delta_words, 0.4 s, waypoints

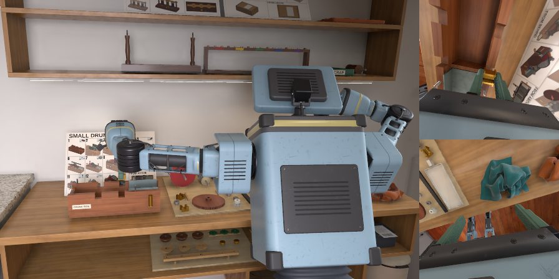R 489 374 1509, 0 100 0, 99 0 11, 110. L -372 523 1452, 0 100 0, -20 0 98, 25. Base. Camera 654, 1 24 97, 100 -2 0

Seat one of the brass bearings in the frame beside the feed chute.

R right 0 L right 1 down 3 away 1 close 25 B500500500
